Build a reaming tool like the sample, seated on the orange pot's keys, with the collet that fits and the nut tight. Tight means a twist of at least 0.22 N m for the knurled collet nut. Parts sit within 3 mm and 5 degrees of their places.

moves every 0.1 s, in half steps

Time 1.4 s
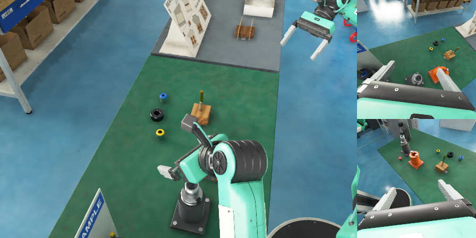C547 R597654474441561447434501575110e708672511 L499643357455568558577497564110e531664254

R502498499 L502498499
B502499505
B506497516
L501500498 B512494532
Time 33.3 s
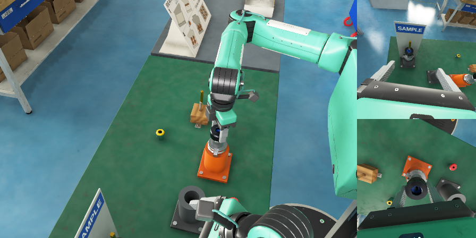C547 R528687410500600500530501405052e553645499 L498643312435568534543496590110e571664231

hold
R504502502
R504504502500508500500
R504504500500544500500
R504504500500584500500
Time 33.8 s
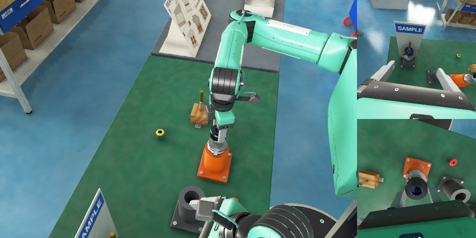C547 R528687410500600500510500400052e553645499 L498643312435568534543496590110e571664231

R504504500498604500500
R504504502498610500500
R504504500500610500500
R504504500500610500500e500494502
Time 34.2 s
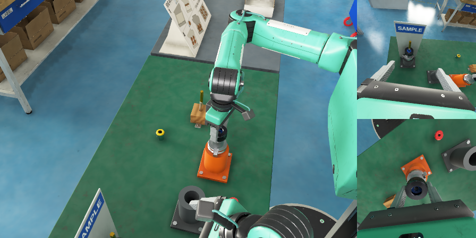C547 R528687410500600500436500423052e553645499 L498643312435568534543496590110e571664231

R504504502498610500500
R504504502498610500500
R502504502500608500500
R502504502500608500500
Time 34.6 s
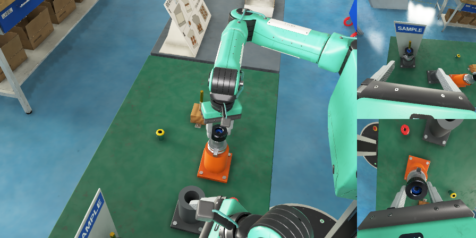C547 R528687410500600500400500491052e554643499 L498643312435568534543496590110e571664231

R502504502500610500500
R504504502500610500500
R504504502500610500500
R504504502500610500500
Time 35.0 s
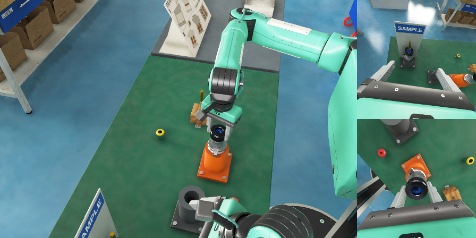C547 R528687410500600500424500565052e554643499 L498643312435568534543496590110e571664231

R504504502500610500500e500494500
R504504502500610500500
R504504502500610500500
R504504502500610500500
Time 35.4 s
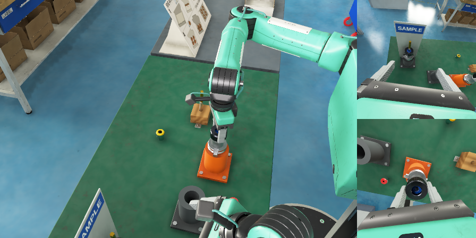C547 R528687410500600500493500600052e554642499 L498643312435568534543496590110e571664231

R504504502500610500500
R504504502500610500500
R504504502500608500500e500496500
R504504502500610500500
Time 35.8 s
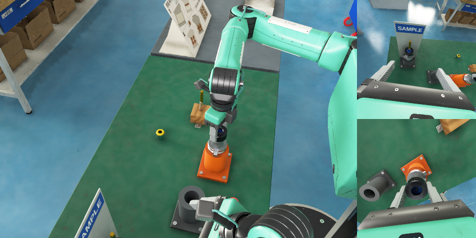C547 R528687410499600500566500575052e554641499 L498643312435568534543496590110e571664231

R504504502500610500500
R504504502500602500500
R504504500500564500500
R504504500500526500500
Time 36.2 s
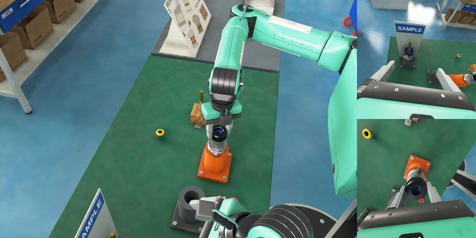C547 R528687410500600500597500526052e554640499 L498643312435568534543496590110e571664231

hold
hold
R502498500
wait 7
R502498500500500500510
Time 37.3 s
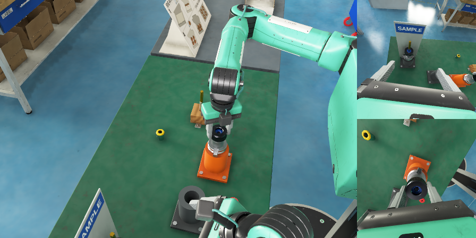C547 R528687410500600500597500525052e554640499 L498643312435568534543496590110e571664231

hold
hold
R504500502500472500500
R504504502500428500500
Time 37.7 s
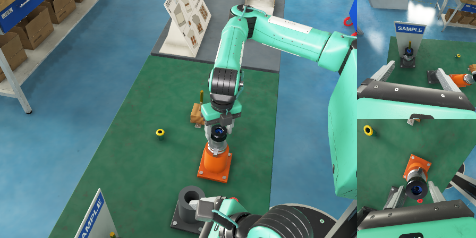C547 R528687410500600500592500539062e554640499 L498643312435568534543496590110e571664231

R504504502500398500500
R502502502500388500500
R502500502500388500500
R502498500500388500500
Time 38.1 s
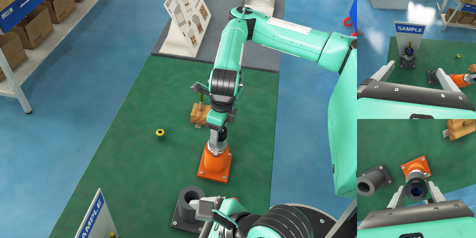C547 R528688410500600501536499593062e554642499 L498643312435568534543496590110e571664231

R504498500498388500500
R504498500498388500500
R504500502500388502500
R502498502500386502500
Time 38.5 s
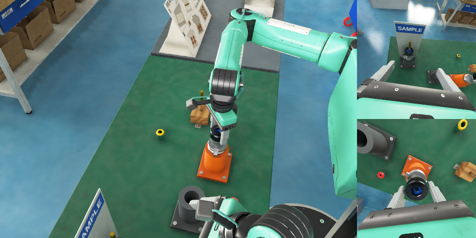C547 R528688410499600500455499590062e554643499 L498643312435568534543496590110e571664231

R502498500500386500500
R502498500500388500500
R504500500500388500500
R504500502500388500500
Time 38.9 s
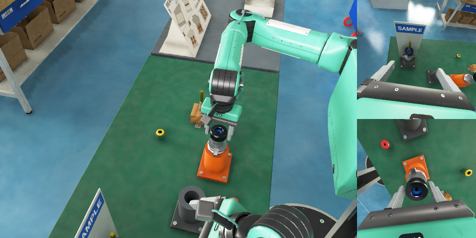C547 R528688410500600500404500528062e553644499 L498643312435568534543496590110e571664231

R504498502500388500500
R502498502500388500500
R502498500500386500500e498498498
R504498500500388500500
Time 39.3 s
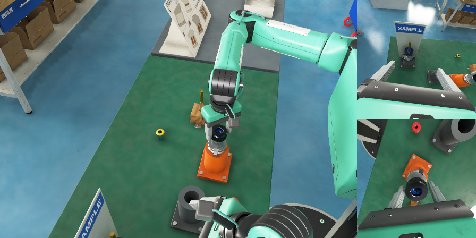C547 R528688410500600501414500449062e553645499 L498643312435568534543496590110e571664231

R504498502500388500500
R504500502498388500500
R502500502498388500500
R502498502500388500500
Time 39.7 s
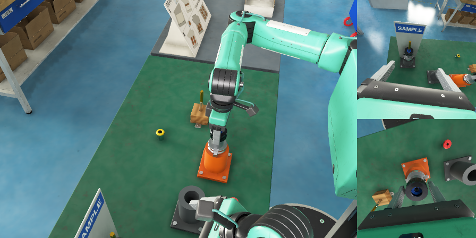C547 R528688410500600500479500402062e554645499 L498643312435568534543496590110e571664231

R502498502500386502500
R504498500500388502500
R502498502500388500500
R502498502502388500500
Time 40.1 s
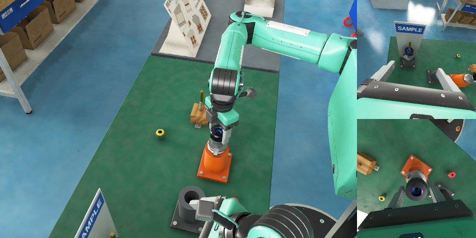C547 R528688410500600500557500418062e554646499 L498643312435568534543496590110e571664231

R502500502500416500500
R504500500500460500500
hold
R502498502500500502479
